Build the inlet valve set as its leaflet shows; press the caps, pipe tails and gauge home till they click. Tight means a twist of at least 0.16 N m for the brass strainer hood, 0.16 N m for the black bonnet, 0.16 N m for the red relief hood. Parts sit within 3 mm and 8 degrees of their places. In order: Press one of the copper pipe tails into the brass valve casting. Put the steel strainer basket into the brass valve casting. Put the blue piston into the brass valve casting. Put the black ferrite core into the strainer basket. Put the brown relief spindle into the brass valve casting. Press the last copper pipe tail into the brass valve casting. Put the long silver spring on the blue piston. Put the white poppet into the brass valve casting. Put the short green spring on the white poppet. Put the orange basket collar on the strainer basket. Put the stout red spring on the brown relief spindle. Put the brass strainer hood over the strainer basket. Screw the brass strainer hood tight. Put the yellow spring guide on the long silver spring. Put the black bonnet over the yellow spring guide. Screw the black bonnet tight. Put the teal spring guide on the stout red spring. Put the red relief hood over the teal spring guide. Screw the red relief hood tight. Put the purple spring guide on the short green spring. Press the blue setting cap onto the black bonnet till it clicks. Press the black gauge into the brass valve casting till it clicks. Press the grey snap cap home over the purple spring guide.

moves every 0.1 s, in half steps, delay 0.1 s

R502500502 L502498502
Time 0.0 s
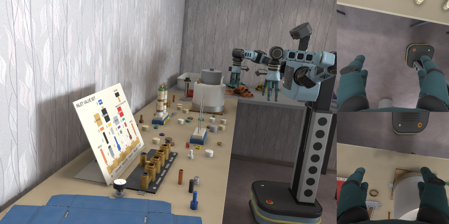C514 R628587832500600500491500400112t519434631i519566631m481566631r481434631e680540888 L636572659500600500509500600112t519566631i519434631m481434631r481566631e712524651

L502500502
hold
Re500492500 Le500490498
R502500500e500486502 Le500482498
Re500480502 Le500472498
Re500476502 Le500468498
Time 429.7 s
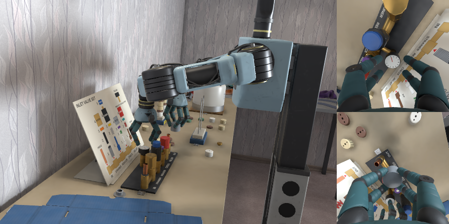C514 R512593573501600500572499431017t519483629i519516630m481514630r481486630e543543641 L483598546500600502405501470043t518530631i519471631m481470631r481530631e496530468

R458500430500500500500t497530483i505456461m505459468r505541468 L519416368
R460506434t497533479i504453454m505456462r505545462 L523440348
R462512438t498536476i503451448m504453456r504547455 L527462338
R466516442498500500500i503452448m504453456r504547456 L533478334496500498500
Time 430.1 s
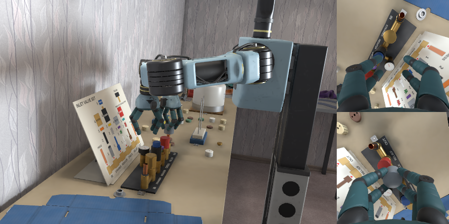C514 R505593563502600500572499431017t519483629i519516630m481514630r481486630e536544630 L485585526500600502405501470043t518530631i519471631m481470631r481530631e503525447

R474518454i503452448m504453456r504547456 L537488334
R482522468i503452448m504453456r504547456 L541492336
R488524480i503452448m504454456r504547456 L543494346
R492524486t498532480i504454455m505456463r505544463 L541494362
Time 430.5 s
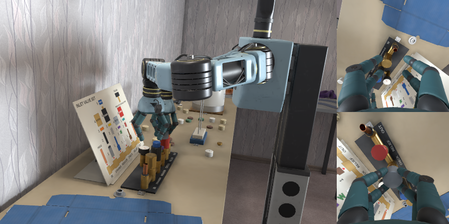C514 R500596555502600500572498431017t519483629i519516629m481514630r481486630e533545624 L490583500500600502405501470043t518530631i519471631m481470631r481530631e522522427

R496520492t498528485i505457463m506461471r506539471 L535496394
R498518496t498526487i505459467m506464475r506536475 L526496426
R500514500i505459467m506464475r506537475 L516498458
R500512502i505459467m506464474r506537474
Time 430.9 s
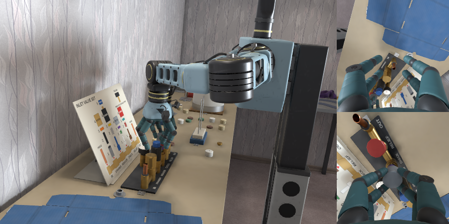C514 R499600554502600499572498431017t519483629i519516630m481514630r481486630e533547623 L495582484500600501405501470043t518530631i519471631m481470631r481530631e536519419

R502508502t497526486i505459467m506463474r506537474 L504500492498500500500
Ri505459467m506464475r506537474
Ri506459467m506464475r506537474
Ri506459467m506463475r506537474
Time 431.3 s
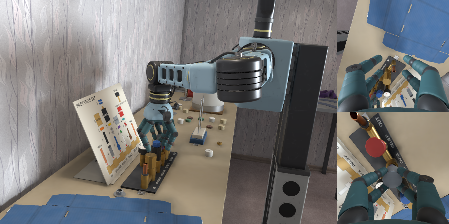C514 R499601554502600499572498431017t518482629i519516630m481514630r481486630e533547622 L495583482501600501405501470043t518530631i519471631m481470631r481530631e537519418

Rt498527486i506459467m506463474r506537474 L502498502
Ri506459467m506463474r506537474
R502500502i506459467m506463474r506537474
Ri506459467m506463475r506537474
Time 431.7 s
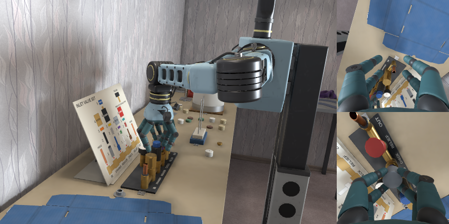C514 R499601554502600499572498431017t519482629i519516630m481514630r481486630e533547622 L495583482501600500405501470043t518530631i519471631m481470631r481530631e537519418

Ri506459467m506464475r506537474
Ri506459467m506463475r506537474
Ri506459467m506463475r506537474
Ri506459467m506463475r506537474
Ri506459467m506463475r506537474
Ri506459467m506463475r506537474
Ri506459467m506463475r506537474
Ri506459467m506463475r506537474
Ri506459467m507463475r506537474
Ri506459467m507463475r506537474
Ri506459467m507463475r506537474
R504498504i506459467m507463475r506537474 L502498504
Ri506459467m507463475r506537474
Ri506459467m507463475r506537474
R502500502i506459467m507463475r507537474
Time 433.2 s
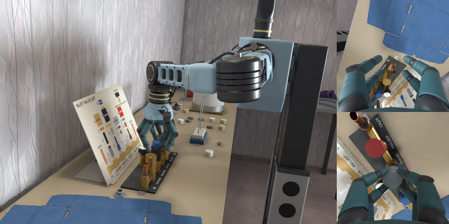C514 R499601554502600499572498431017t518482629i519516630m481514630r481486630e533547623 L495582482501600500405501470043t518530631i519471631m481470631r481530631e537519418

Ri506459467m507464475r507537474
Ri506459467m507464475r507537474
Ri506459467m507463475r507537474
Ri506459467m507463475r507537474
R502502502502500502500i506459467m507463475r507537474
R502506502i506459467m507464475r507537474
R502508502502500504500i506459467m507464475r507537474
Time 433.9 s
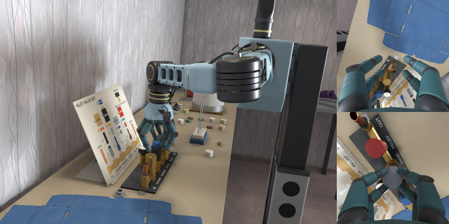C514 R499602554501600500572499431017t518482629i519516630m481514630r481486630e533547623 L495582482501600500405501470043t518530631i519471631m481470631r481530631e537519419

R502510500i506459467m507464475r507537474
R502512500i506459467m507464475r507537474
R502514502i506459467m507464475r507537474
R502514502i506459467m507464475r507537474
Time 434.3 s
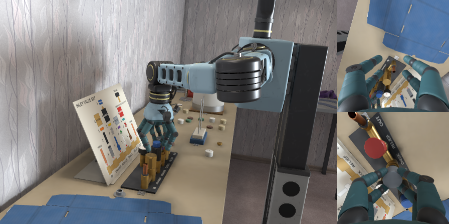C514 R499604554500600500572500431017t518482629i519516630m481514630r481486630e533548622 L495582482501600500405501470043t518530631i519471631m481470631r481530631e537519419

R502514502i506459467m507464475r507537474
R502514502i506459467m507464475r507537474
R502514502i506459467m507464475r507537474
R502514500i506459467m507464475r507537474
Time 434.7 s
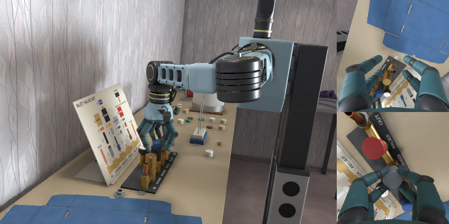C514 R499606554500600500572500431017t518482629i519516630m481514630r481486630e534549622 L495582482501600500405501470043t518530631i519471631m481470631r481530631e537519419

R502514500i506459467m507464475r507537474
R502512500i506459467m507464475r507537474
R502510502i506459467m507464475r507537474
R504508502i506459467m507464475r507537474
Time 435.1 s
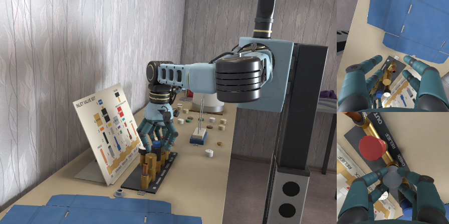C514 R499608554500600500572500431017t518482629i519516630m481514630r481486630e534549622 L495582482501600500405501470043t518530631i519471631m481470631r481530631e537519419

R504508502i506459467m507464475r507537474
R504508502i506459467m507464475r507537474
R502508502i506459467m507464475r507537474
R502506502i506459467m507464475r507537474
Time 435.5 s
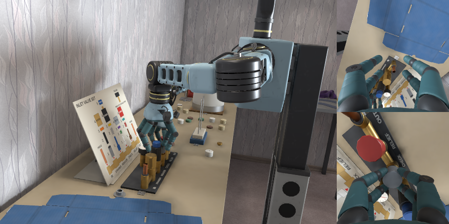C514 R499610554500600500572500431017t518482629i519516630m481514630r481486630e534550622 L495582482501600500405501470043t518530631i519471631m481470631r481530631e537519419

R502504502i506459467m507464475r507537474
Ri506459467m507464475r507537474
Ri506459467m507464475r507537474
Ri506459467m507464475r507537474
Ri506459467m507464475r507537474
